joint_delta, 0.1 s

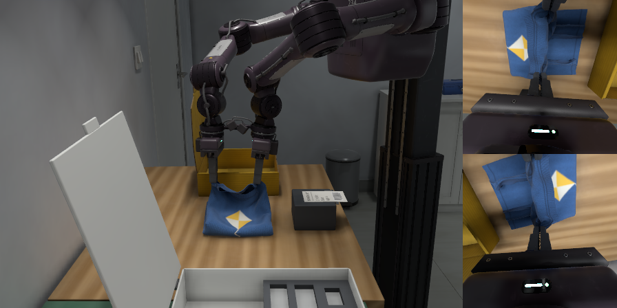R joints 77 15 -100 72 -70 -8 -7, 519 -38 126, 4 5 -100, 43 90 6, 2. L joints 85 13 -114 100 -65 -17 152, 407 16 125, 14 0 -99, -39 -92 -5, 3. Torso joints 842. Base. Camera 813 1104 554, -28 -91 -29, -95 30 -3

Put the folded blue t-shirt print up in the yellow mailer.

R497521496522520493478502 L491464496475483495512497
